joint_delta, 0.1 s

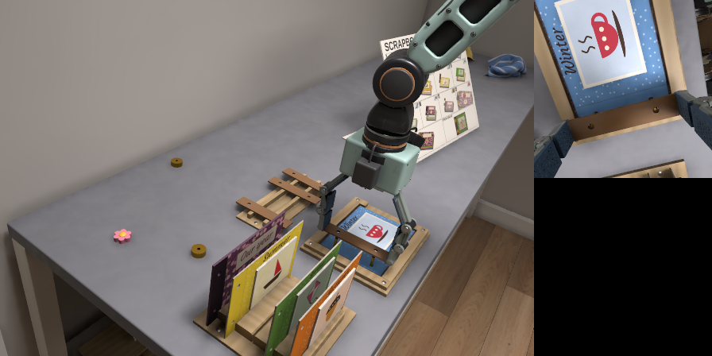R joints 13 25 15 127 -13 31 -78, 409 4 50, 0 0 -100, -100 0 0, 114. Torso joints 327. Camera 223 599 519, 45 -72 -53, -80 -59 11

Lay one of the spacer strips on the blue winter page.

R498506498500497494502490
